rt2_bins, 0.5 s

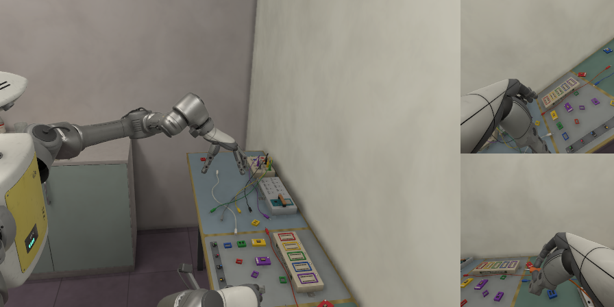R 640 -173 203, 33 66 -67, 94 -21 26, 0, tips 18 39 122, 21 59 123, 7 49 67, -11 47 60. L 636 223 334, 0 0 -100, -100 0 0, 104, tips 9 10 133, 25 -112 135, 7 -113 135, -11 -113 131. Base. Camera 445 -836 901, 18 89 -42, 98 -17 5

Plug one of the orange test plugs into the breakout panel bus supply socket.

0 127 79 215 160 71 80 255 128 131 126 129 126 126 128 128 128 128 128 128 128 128 128 128 128 128 0 128 128 128 128 128 128 128 128 128 128 128 128 128 128 128
